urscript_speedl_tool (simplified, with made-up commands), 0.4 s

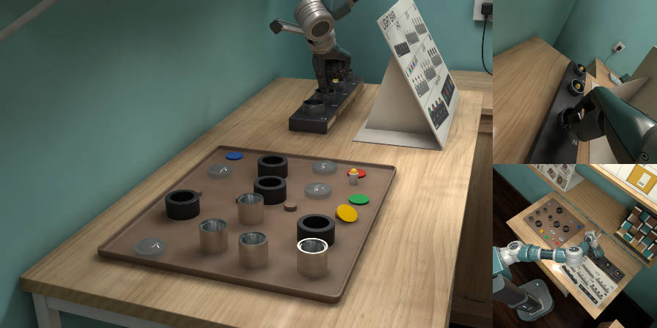R 181 429 1462, 3 100 4, 49 -5 87, 2, tips 15 35 124, 16 61 126, 7 45 62, -10 43 56, -22 42 51. Base. Camera 494, -1 39 92, 100 3 0

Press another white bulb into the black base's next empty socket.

speedl(in_tool([-0.007, -0.030, -0.058, 0.01, 0.00, -0.10]), a=5)
rq_move(198)
set_thumb([0.001, -0.032, 0.000])
set_index([-0.002, 0.028, -0.001])
set_middle([0.000, -0.001, 0.012])
set_ring([0.000, -0.002, 0.010])
set_little([-0.001, -0.003, 0.009])
set_base([0.000, 0.000, 0.000])
